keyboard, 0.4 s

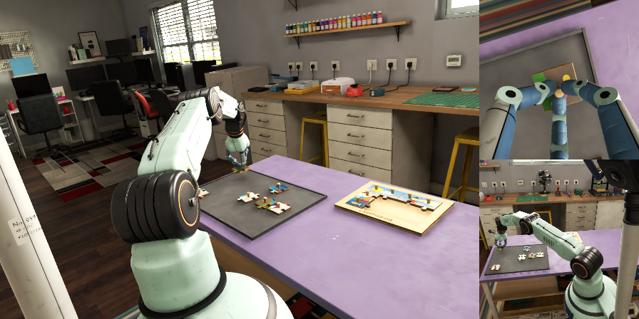R -61 490 1313, -1 94 33, 99 6 -14, 8, tips 0 -12 146, 10 6 146, -11 6 146. Base. Camera 1379, -4 34 94, 99 13 0

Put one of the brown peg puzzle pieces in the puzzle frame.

> d77 r9 s73 k1 q29 x8
